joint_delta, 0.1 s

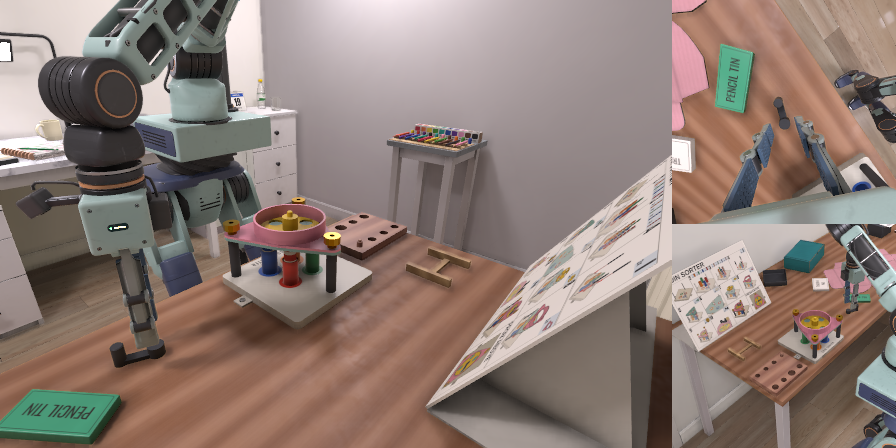R joints 12 60 -43 88 49 52 42, 457 -359 840, 0 0 -100, -92 40 0, 40. Torso joints 386. Base. Camera 895 -495 1153, -59 70 -40, 76 65 2

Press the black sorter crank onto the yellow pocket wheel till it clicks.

R500509507499506491500500 B500500500
